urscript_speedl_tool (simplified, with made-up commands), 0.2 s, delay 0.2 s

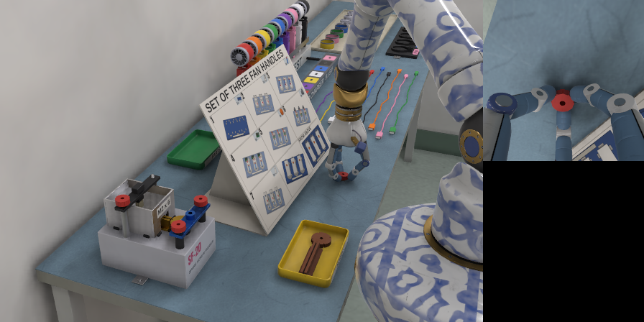R 242 696 1185, 1 100 0, -94 1 34, 21, tips 0 -19 147, 15 9 146, -17 10 147. Base. Camera 714, 0 49 87, 100 0 0

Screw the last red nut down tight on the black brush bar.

speedl(in_tool([-0.002, -0.001, -0.198, 0.00, -0.01, -0.51]), a=5)
rq_move(244)
set_thumb([0.000, 0.000, 0.000])
set_index([0.000, 0.000, 0.000])
set_middle([0.000, 0.000, 0.000])
set_base([0.000, 0.000, 0.00])
